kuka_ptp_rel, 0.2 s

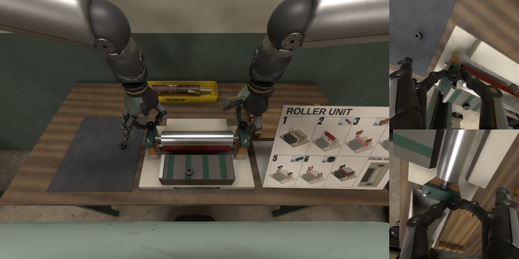R joints 124 36 -116 122 -72 21 148, 447 -165 134, -1 0 -100, 91 41 -1, 25, tips 0 -22 145, 23 85 143, 0 20 146, -23 85 143. L joints 133 29 -126 123 -60 24 -68, 445 147 134, 0 1 -100, 41 -91 -1, 26, tips 0 23 144, 23 -85 142, 0 -21 146, -23 -84 142. Torso joints 712. Base. Head 0 55. Camera 127 0 558, 57 0 -82, 0 -100 0

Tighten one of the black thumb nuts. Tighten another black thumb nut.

R: PTP_REL {A1 0.73, A2 -0.82, A3 -1.14, A4 -0.06, A5 0.86, A6 0.32, A7 -19.27}
R: GRIP(28.3)
R: SET_thumb({thumb_x 0.0, thumb_y -4.0, thumb_z 0.2})
R: SET_index({index_x 0.0, index_y 0.7, index_z -0.5})
R: SET_middle({middle_x 0.0, middle_y 3.8, middle_z 0.3})
R: SET_ring({ring_x 0.0, ring_y 0.7, ring_z -0.5})
L: PTP_REL {A1 -1.21, A2 0.51, A3 1.17, A4 -0.40, A5 -1.40, A6 -0.04, A7 19.12}
L: GRIP(30.2)
L: SET_thumb({thumb_x 0.0, thumb_y 3.3, thumb_z 0.5})
L: SET_middle({middle_x 0.0, middle_y -4.0, middle_z -0.6})
SET_torso({t1 1.0})
